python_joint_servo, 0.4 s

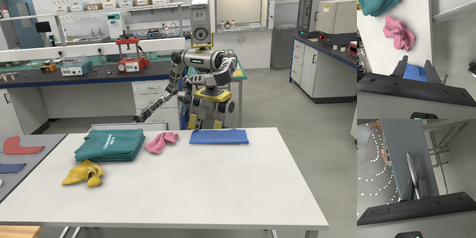R joints -5 21 9 61 -38 36 141, 476 -377 712, 97 21 -14, -13 -4 -99, 12. L joints 89 28 -107 128 47 -93 27, 404 94 920, 56 13 -82, -80 -18 -57, 45. Torso joints 417. Base. Camera 1481 1118 1571, -65 -63 -42, -67 74 -8
right.servo_j([-0.086, 0.362, 0.156, 1.073, -0.661, 0.635, 2.464])
right.gripper.move(0.012)
left.servo_j([1.547, 0.494, -1.860, 2.230, 0.815, -1.615, 0.463])
left.gripper.move(0.045)
torso.move(0.417)
base.move(0.000, 0.000, 0.000)

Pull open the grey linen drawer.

right.servo_j([-0.132, 0.383, 0.169, 1.110, -0.638, 0.633, 2.501])
right.gripper.move(0.000)
left.servo_j([1.547, 0.494, -1.861, 2.235, 0.813, -1.618, 0.467])
base.move(0.000, 0.000, 0.001)
